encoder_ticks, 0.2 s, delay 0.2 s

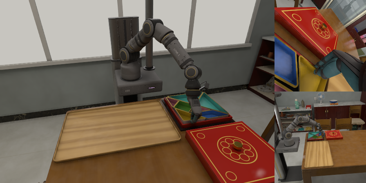R joints -32 42 -6 85 -25 35 54, 546 207 832, -18 -4 -98, 97 -15 -18, 0, tips 13 30 104, 20 40 105, 4 42 105. Torso joints 504. Base. Camera 1102 -145 1324, -87 15 -48, 19 98 -4
1687,2528,1981,3015,1763,2449,2657,0,13,30,104,20,40,105,4,42,105,504,0,0,2048

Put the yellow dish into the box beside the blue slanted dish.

1687,2528,1981,3014,1764,2450,2656,4,13,26,105,21,43,106,4,44,105,504,0,0,2048
